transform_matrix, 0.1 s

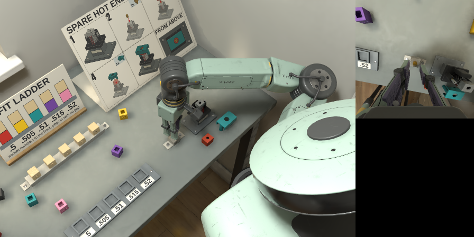R 585 -9 870, 0 0 -100, 42 -91 0, 24. Base. Camera 8 360 1919, 47 -31 -82, -55 -83 0
matrix: 0.909 0.417 0.003 0.585 0.417 -0.909 0.001 -0.009 0.003 0.000 -1.000 0.870; gripper: 0.024
base: 0.000 0.000 0.000

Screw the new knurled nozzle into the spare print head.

matrix: 0.909 0.417 0.000 0.585 0.417 -0.909 0.003 -0.010 0.001 -0.002 -1.000 0.865
